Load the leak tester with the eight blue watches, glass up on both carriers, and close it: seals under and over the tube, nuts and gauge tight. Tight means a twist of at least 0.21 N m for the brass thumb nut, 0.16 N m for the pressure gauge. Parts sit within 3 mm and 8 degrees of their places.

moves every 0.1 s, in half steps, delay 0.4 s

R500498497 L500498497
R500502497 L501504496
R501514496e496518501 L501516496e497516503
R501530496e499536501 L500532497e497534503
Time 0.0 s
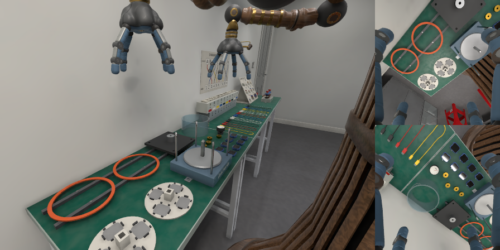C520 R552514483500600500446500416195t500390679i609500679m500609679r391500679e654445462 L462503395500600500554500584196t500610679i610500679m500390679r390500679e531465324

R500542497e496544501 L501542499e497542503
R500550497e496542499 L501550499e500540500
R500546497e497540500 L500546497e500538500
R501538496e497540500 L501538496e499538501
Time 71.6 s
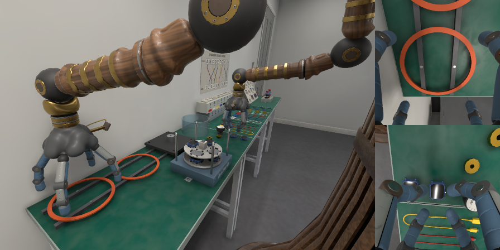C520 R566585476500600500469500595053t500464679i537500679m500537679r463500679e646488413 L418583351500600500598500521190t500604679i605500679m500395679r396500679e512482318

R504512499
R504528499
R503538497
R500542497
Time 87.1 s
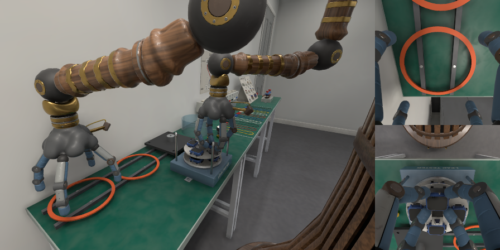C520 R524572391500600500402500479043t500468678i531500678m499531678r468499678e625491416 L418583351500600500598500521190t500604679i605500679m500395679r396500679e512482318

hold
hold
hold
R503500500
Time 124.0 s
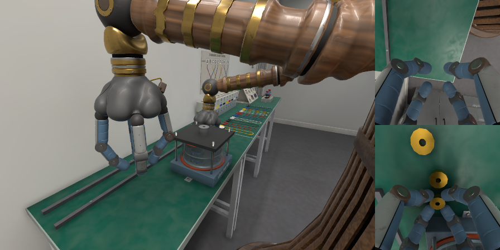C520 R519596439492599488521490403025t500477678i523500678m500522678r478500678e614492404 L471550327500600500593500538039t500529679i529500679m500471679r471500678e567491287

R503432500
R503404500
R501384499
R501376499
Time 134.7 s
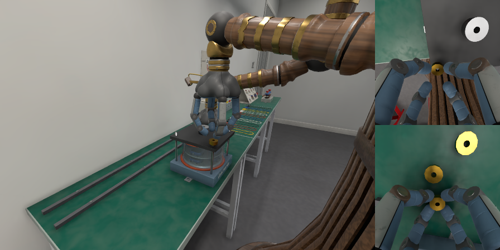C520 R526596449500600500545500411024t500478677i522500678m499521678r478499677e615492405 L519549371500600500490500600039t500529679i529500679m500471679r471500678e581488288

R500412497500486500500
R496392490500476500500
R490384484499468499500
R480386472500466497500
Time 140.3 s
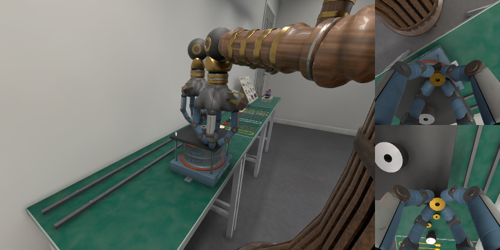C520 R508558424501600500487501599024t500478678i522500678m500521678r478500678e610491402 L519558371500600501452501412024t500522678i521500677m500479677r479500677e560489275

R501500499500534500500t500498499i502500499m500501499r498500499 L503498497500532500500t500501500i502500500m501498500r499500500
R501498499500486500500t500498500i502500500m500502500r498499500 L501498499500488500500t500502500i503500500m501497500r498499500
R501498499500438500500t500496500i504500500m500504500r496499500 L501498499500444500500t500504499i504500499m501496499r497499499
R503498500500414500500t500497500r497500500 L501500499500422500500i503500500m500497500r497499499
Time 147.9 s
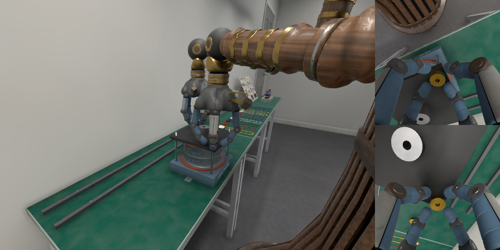C520 R508558424500600500428500570041t500470679i530500679m500530679r469500679e610491402 L519558371500600500494500400041t500530679i530500679m500470679r470500679e564489277

R503498500500408500500 L501500499500416500500
R503498500500410500500 L501500499500416500500
R501498499500410500500 L501498499500416500500
R501500499500408500500 L503498500500416500500
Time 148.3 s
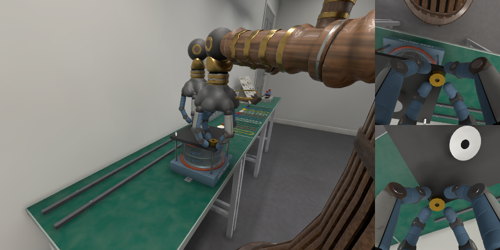C520 R508558424500600500400500505041t500470679i530500679m500530679r469500679e610491402 L519558371500600501557501418041t500530679i530500679m500470679r470500679e567489278

R501500499501408501500 L503500500500416500500
R501498499500408503500 L501500499500416500500
R501498499500408500500 L501498499501416499500
R503498500500408500500 L501498499500416500500
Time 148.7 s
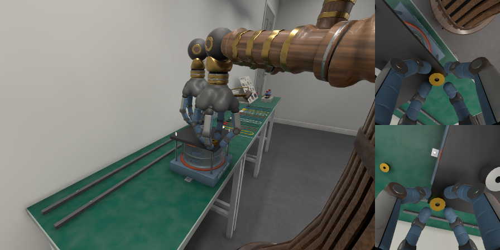C520 R508558424501600500422500438041t500470679i530500679m500530679r469500679e609491402 L519558371500600500595500470041t500530679i530500679m500470679r470500679e571489280

R501498499500408500500 L501500499500416500500
R501498499500410500500t500502500i498500500m500498500r501500500 L503500500500418500500t500498500i498500500m500502500r501500500e510498507
R503500500500438500500t500508500i492500500m500492500r507500500 L503498500500442500500t500492500i493500500m500508500r507500500
R503500500501472501500t500512500i488500500m500488500r512500500 L501498499500474500500t500488500i488500500m500513500r511500501
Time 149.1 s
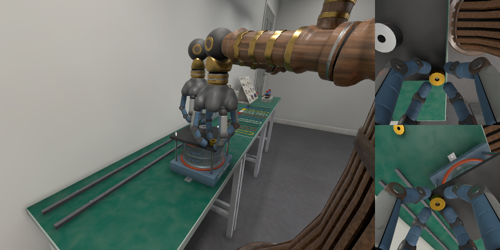C520 R508558424500600500482500402041t500470679i530500679m500530679r469500679e610491402 L519558371500600500594499535041t500530679i530500679m500470679r470500679e575489283

Rt500511500i489500500m500488500r512500500 L501498499501492501500t500489500i489500500m500508500r512500500
Rt500503500m500494500r506500500 Lt500500499i499500499m500507499r506500499
R503498497500500500500t500503498i496500497m500495497r503500498 Lt500496498i495500497m500507497
Rt500508496i490500494m500490494r508500495 Lt500491496i488500494m500513494r509500495
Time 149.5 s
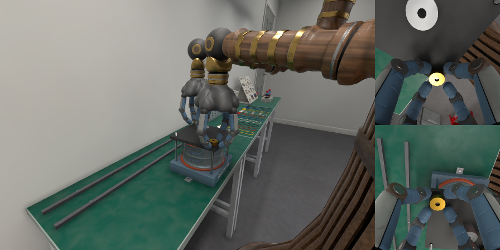C520 R508558424500600500537499407032t500475679i526500679m500526679r473500679e610491402 L519558371501600500564500577032t500525679i526500679m500474680r473500679e577489284

R501500499500504500500t500512493i485500491m500485491r514501491 L501500499500502500500t500489495i485500493m500514493r511500494
R501498499500534500500t500513493i484500491m500484491r515501491 L501500499500530500500m500514493
R501498499500570500500 L501500499500566500500
R501498499500588500500r514500493 L501500499500584500500t500490495m501515492r511500494
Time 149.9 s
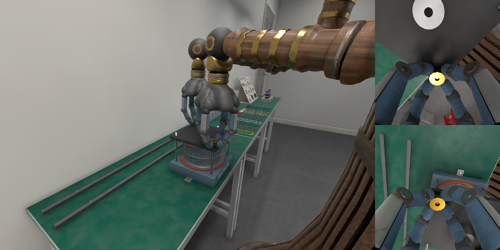C520 R508558424500600500539500408024t500478680i522500680m500522680r478499680e610491402 L519558371500600501563500578026t500523680i524500680m500478681r478500680e577489284

R501496499500592500500 L501500499500586500500t500489494i485501492m501516491r513500493
R501496499500592500500 L501498499500586500500t500488494i483501491m501518490r514500492
R501498499500592500500 L503498500500586500500i482501491r515500492
R501498499500592500500 L503498500500586500500
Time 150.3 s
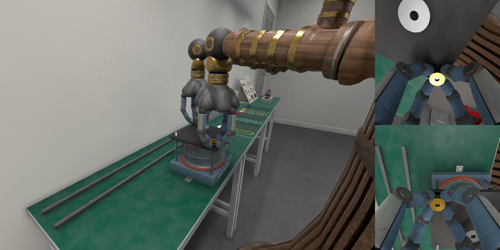C520 R508558424500600500504500400022t500479679i521500679m500521679r479500678e610491402 L519558371500600501585500553025t500522680i523500680m500478680r478500679e575489282

R501496499500592500500 L504498499500586500500i483501491
R501498499500592500500 L504498499500586500500
R501498499500592500500 L504498499500586500500
R501496499500592500500 L504498499500586500500
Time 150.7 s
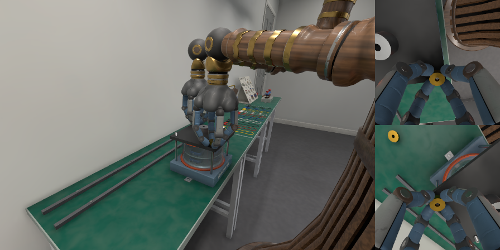C520 R508558424500600500437500423022t500479679i521500679m500521679r479500679e610491402 L519558371500600500599500488024t500522679i523500679m500478680r479500679e571489280

R501498499500592500500 L504498499500586500500
R501498499500592500500 L504498499500586500500
R501496499501592501500 L504498499500586500500
R501498499501592501500 L504498499500586500500t500488494m502519490e476500490
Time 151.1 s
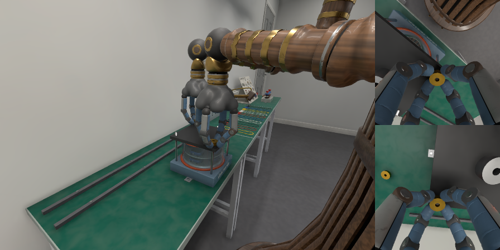C520 R508558424501600500401501484022t500479679i521500679m500521679r479500679e610491402 L519558371500600500570500429024t500522679i523500679m500478680r479500679e567489279

R501498499499592501500 L504498499500586500500
R501498499499592501500 L504498499500586500500
R503498500500592500500i485500492r514499492 L504498499500586500500
R503498500500592500500 L506498497501586501500
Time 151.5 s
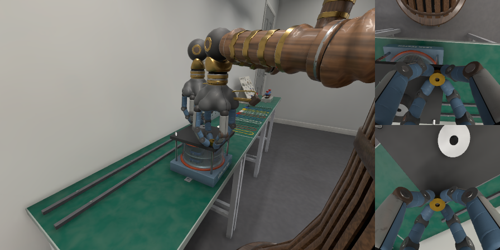C520 R508558424500600500415500553022t500479679i521500679m500521679r478500679e610491402 L519558371500600501510500401024t500522679i522500679m500478680r479500679e563489277

R501498499500592500500 L504498496501586501500
R501496499500592500500 L503498497499586501500
R503496500500592500500 L503498497499586501500
R503498500500592500500 L503498497500586500500
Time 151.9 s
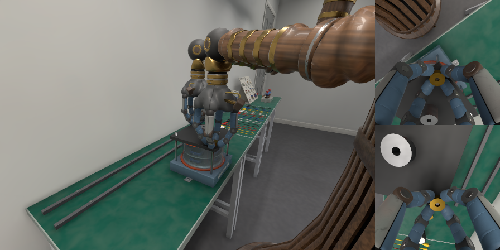C520 R508558424500600500471500596022t500479679i521500679m500521679r479500679e610491402 L519558371500600500446501416024t500522679i522500679m500478680r478500679e559489275

R501498499500594500500t500510495i487500494m500486493r512499494 L503498497500584500500t500490495i486501493m502516492r513500494
R503496497500594500500t500504498i495500498m500494497r505500498 L503498497500584500500t500496498i494500498m501507497r505500498
R503496497500592500500t500499500i501500500m500501500r499500500 L503498497500586500500t500501500i501500500m500499500r499500500
R501498499500574500500t500499500 L503498497500572500500m500499500e475498491
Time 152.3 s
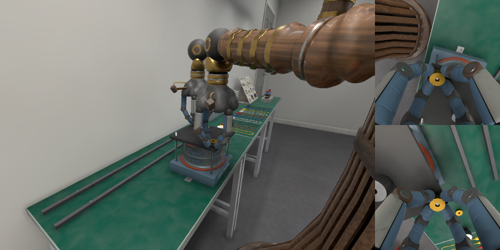C520 R508558424500600499542500591022t500479679i521500679m500521679r478500678e610491402 L519558371500600500405500469024t500522680i522500679m500478680r478500679e555489273

R501498499500540500500t500498500i501500500m499501500r498500500 L503500497501540501500t500501499i502500499m500498499r499500499
R501498499500498500500t500498499i502500499m499502499r498500499 L503500497501496501500t500501499i502500499m500498499r498499499
R503498500500448500500t500495499i504500499m499504499r495500499 L501500499500450500500t500504500i504500500m500495500r496499500
R503498500501416501500t500493500i508500499m500508499r493500500 L501498499500422500500t500507499i506500500m500492500r492499500
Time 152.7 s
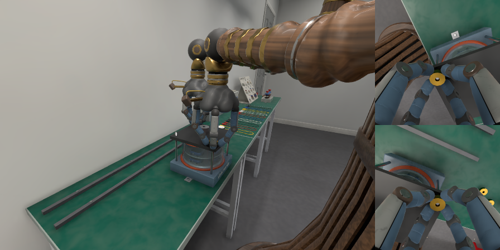C520 R508558424500600499591500542025t500478680i522500680m501523680r477500679e610491402 L519558371500600500406500533027t500524680i524500680m499477680r477501680e550488272

R503500500501408501500t500494500i506500500m500506500r495500501 L503498500500414500500t500505500m500494500r494500500
R503500500500408500500r497500501 L503500500500414500500r497500500
R503500500500408500500 L500500500499414499500i501500500
R501498499500408500500 L500498500499414499500t500499500
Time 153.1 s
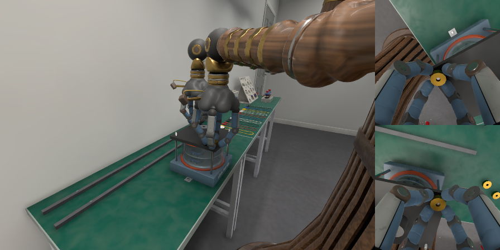C520 R508558424500600499583500556032t500474679i525500679m500526679r474500678e610491402 L519558371500600501402500518034t500527680i527500679m500474680r474500679e552488272

R501498499500408500500 L503498500500416500500m500501500
R503498500500408500500 L503498500500416500500
R503498500500408500500 L501500499500414500500
R503498500500408500500 L501500499500414500500
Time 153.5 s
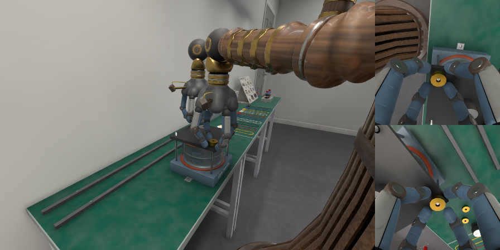C520 R508558424500600500525500597041t500470679i530500679m500531679r470500679e610491402 L519558371500600500412500452043t500531679i530500679m500469680r469500679e557489274

R501500499500408500500 L503498500500414500500
R501500499500408500500 L503498500500414500500
R500498500500408500500 L501500499500416500500
R501498499500408500500 L501500499500416500500
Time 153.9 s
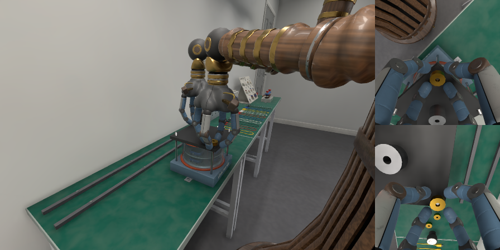C520 R508558424500600500454500589042t500470679i530500679m500531679r470500679e610491402 L519558371500600501461501408041t500530679i530500679m500470679r469500679e562489276

R501498499500408500500 L503498500499414499500e508500509
R503498500500408500500 L503498500500414500500
R503500500500408500500 L501500499500416500500
R501500499500408500500 L501500499500416500500
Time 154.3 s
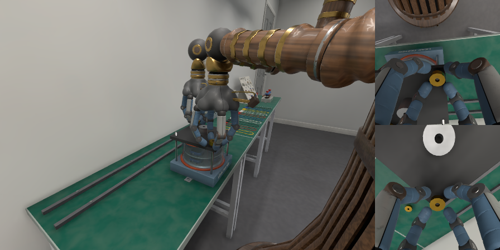C520 R508558424500600500407500536042t500470679i530500679m500531679r470500679e610491403 L519558371500600501526501404041t500530679i530500679m500470679r469500679e566489278

R501498499500408500500 L501498499500414500500
R503498500501408501500 L501498499500414500500
R503498500501408501500 L503498500500414500500
R501498499500410500500 L503500500500414500500
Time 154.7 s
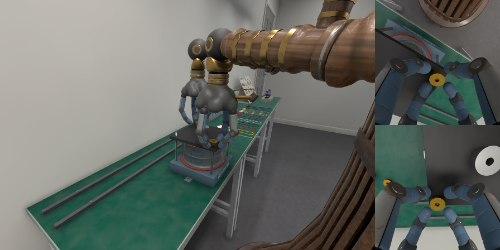C520 R508558424500600500406500465042t500470679i530500679m500531679r470500679e610491403 L519558371500600500581500441041t500530679i530500679m500470679r469500679e569489279

R501498499500410500500 L501500499500416500500
R501500499500408500500 L501498499501416501500
R501500499500408500500 L501498499501414501500
R501498499500414500500t500503500i498500500m500497500r503500500 L501500499500420500500t500496500i497500500m500504500r503500500
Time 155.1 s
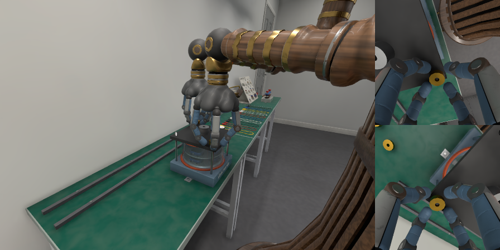C520 R508558424500600500445500417042t500470679i530500679m500531679r470500679e610491402 L519558371500600500600500496041t500530679i530500679m500470679r469500679e572489281

R501498499500444500500t500509500i492500500m500491500r508500500 L503500500500448500500t500491500i491500500m500510500r509500500
R501498499500476500500t500512500i488500500m500488500r512500500 L503498500500478500500t500488500i488500500m500513500r513500500
Rt500506500i494500500m500494500r506500500 Lt500497499i497500499m500504498r504500499
Rt500503498i495500497m500494497r506500497 Lt500495497i493500496m500508495r507500496
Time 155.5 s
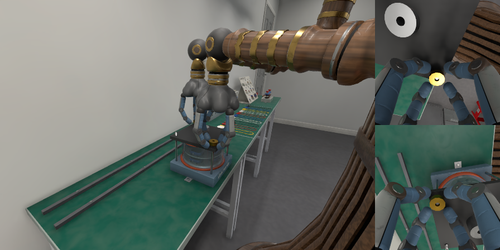C520 R508558424500600500521500402041t500470679i530500679m500531679r470500679e610491403 L519558371500600500576500565041t500530679i530500679m500470679r469500679e577489284

Rt500506495i491500494m500490494r510500494 Lt500492495i489500493m501513492r509500494
Rt500510494i486500492m500486492r514500492 Lt500491495i487500493r510500494
Rt500509495i487500493m500488493r513500493 Lt500493497i490500496m501510495r506501497
Rr512500493 Li491500496
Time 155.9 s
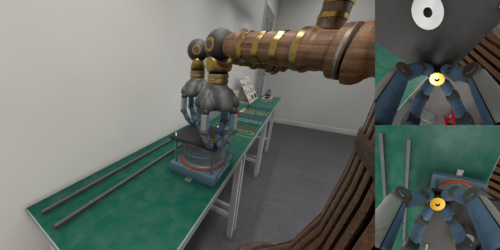C520 R508558424501600500539499408025t500478680i523500680m500523680r478500680e609491403 L519558371500600500563500577026t500522680i524500680m499477680r478500679e577488285

R503496500
R503494500 L501494499t500493496r506500497
Ri488500494
Lt500492496i490500495m501511495r507500497
Lt500491495i488500494m501512494r508500496
Lt500490495i487500493m501514493r510500495
R504494499501522501500 L501496499501520501500i486500493
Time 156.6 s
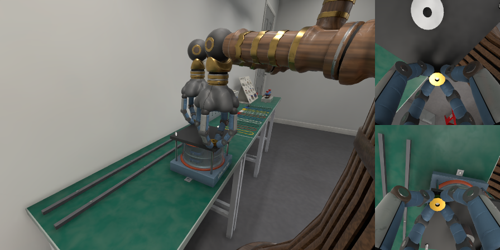C520 R508558424501600500539499408023t500479678i521500678m500521678r479500678e610491403 L519558371500600500564500577024t500521679i522500678m500479679r479500678e577488285

R504494499501560501500 L501496499501554501500
R501494499500584500500 L503494500500578500500i487500493
R501494499500592500500 L503494500500586500500e472504489
R503494500500594500500r513499494 L504496499500586500500
R504494499500592500500 L504496499500586500500
R504494499500592500500 L504496499500586500500
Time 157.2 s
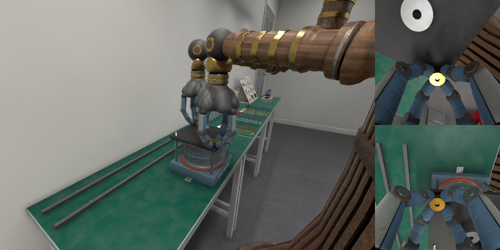C520 R508558424500600500510500400023t500478678i521500678m500521678r479500678e610491402 L519558371500600500582500557023t500521679i522500678m499479679r479500678e575489283

R504494499500592500500 L504496499500586500500
R504494499500592500500 L504494499500586500500
R504496499500592500500 L504496499500586500500
R503496497500592500500 L504496499500586500500t500490495i487502493m503515492
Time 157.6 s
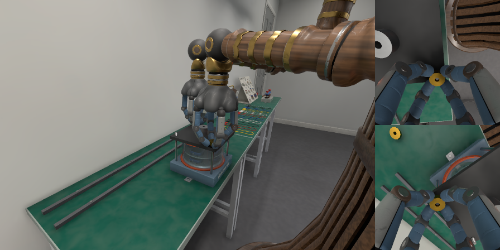C520 R508558424500600500441500419023t500479678i521500678m500521678r479500678e610491402 L519558371500600500600500492023t500521678i522499678m499479679r479500678e571489280

R503494497500592500500 L504494499500586500500
R504494499500592500500r513498493 L504496499500586500500
R504494499499592501500 L504496499500586500500
R503494497499592501500 L504494499500586500500
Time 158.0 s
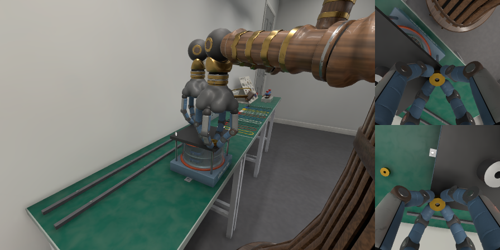C520 R508558424500600500402500478023t500479678i521500678m500521678r479500678e610491402 L519559371500600500573500432023t500521678i522499678m499479679r479500678e567489278

R503496497500592500500 L504496499500586500500
R503494497500592500500 L504496499500586500500
R503494497500592500500 L504494499500586500500
R501496499500592500500 L504496499500586500500t500490494i487502493m504514492r510498495e476500493
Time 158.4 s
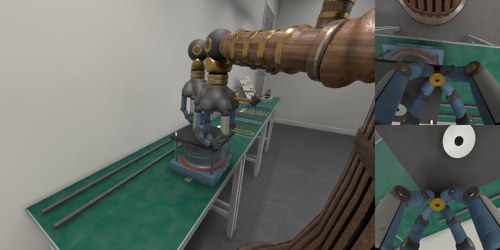C520 R508558424500600500408500540023t500479678i521500678m500521678r479500678e610491402 L519559371500600500523500403023t500521679i522500678m499479679r479500678e565489277

R501494499500592500500 L506496497500586500500
R503494497499592501500 L504496496500586500500
R503494497499592501500 L503496497500586500500
R501494499500592500500 L506494497500586500500
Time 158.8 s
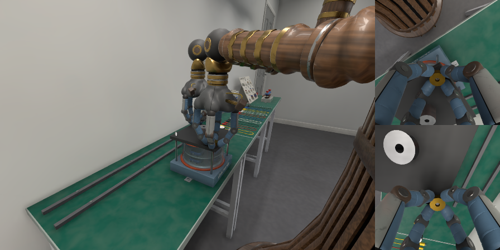C520 R508559424500600500466500594023t500479678i521500678m500521678r479500678e610491402 L519559371500600500449500414023t500521679i522500678m499479679r479500678e560489275

R501494499500592500500 L504494496500584500500
R503494497500592500500t500504498i494499497m500494497r507499496 L503496497501584501500t500494497i494500497m502507497r505499498
R501494499500592500500t500501500i500500501m501500500r501500500 L503496497501586501500t500499500i500499500m500499500r500499500
R501494499500584500500t500499500i501500500m500501500r499500500 L503494497500578500500t500501500i501500500m500499500r499500500
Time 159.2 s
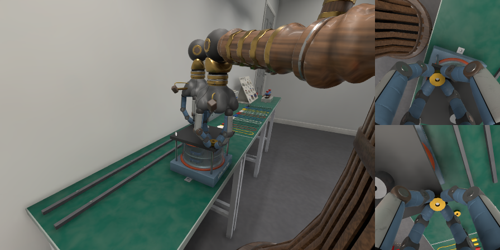C520 R508559424500600499537500593023t500479678i522500678m500521678r479500678e610491402 L519559372500600500407501464023t500521678i522500678m499479678r479500678e555489273

R501496499501552501500t500498500i501500500m500501500r498500500 L503496497500550500500t500501500i501500500m500498500r498500500
R503498500500512500500t500498499i502500499m499501499r498499499 L501498499500512500500t500501499i502500499m500498500r498500499
R503500500500462500500t500497499i502500499m499502499r497499499 L501500499500462500500t500502499i503500500m500497500r498499499
R503500500500424500500t500495500i506501499m499506499r493500500 L501500499500424500500t500506499i506500500m500493500r494499500
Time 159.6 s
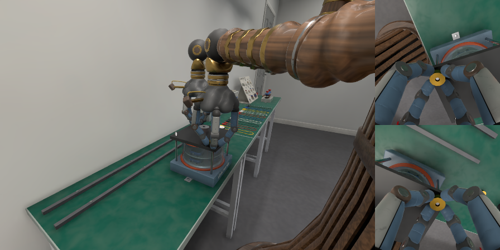C520 R508558424500600499584500554024t500478678i522499679m500522678r479500679e610491402 L519559371500600501402500522024t500522679i522500678m499479679r479500678e552488272

R503498500500412500500t500495501i505501501m500506501 L501498499499412501500r494500501
R503498500500410500500t500496501 L503498500500410500500t500504500m501495500e515504510
R503498500500410500500i502500501 L503500500500410500500i502500501
R503498500500410500500 L501500499499412499500
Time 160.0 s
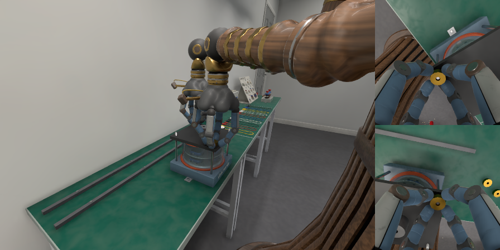C520 R508558424500600500585500552030t500475678i525499678m500525678r476500678e610491402 L519558371501600501403500523030t500525678i525500678m499476679r476500678e553488272

R501498499500410500500 L503498500500412500500
R501500499500410500500 L503498500500412500500
R503500500500410500500 L501498499500412500500
R503498500500410500500 L501498499500410500500
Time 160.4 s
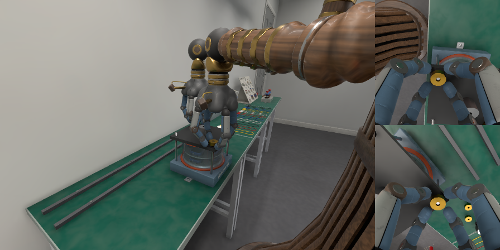C520 R508558424500600500531500595040t500470679i530500679m500530679r470500678e610491403 L519558371500600501411500454041t500530678i530500679m500470679r470500679e557489274

R501498499500410500500 L503500500499410499500
R501498499500410500500 L503500500499412499500
R501498499499410501500 L501498499500412500500
R501498499499410501500 L501498499500412500500
